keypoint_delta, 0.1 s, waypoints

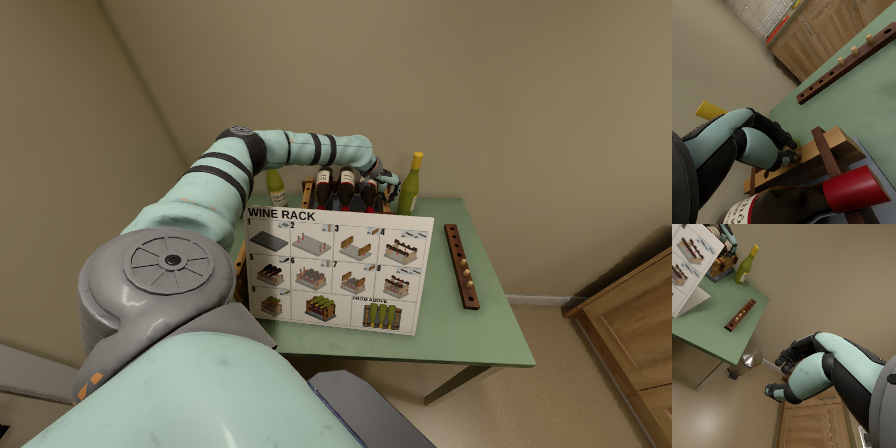R 417 288 2, 0 100 0, 33 0 94, 26, tips 12 20 105, 20 59 105, 6 59 105. L 147 504 574, 3 100 4, -98 4 -22, 2, tips 12 -33 104, 20 -45 105, 5 -50 106. Base. Head 42 46. Camera 640, -1 73 68, 100 2 0

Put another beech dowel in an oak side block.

R500500500498500495501500504t500499500m500501500 L499507500505500501496500499t499487495i499504498m500511494 B500500499 E496500
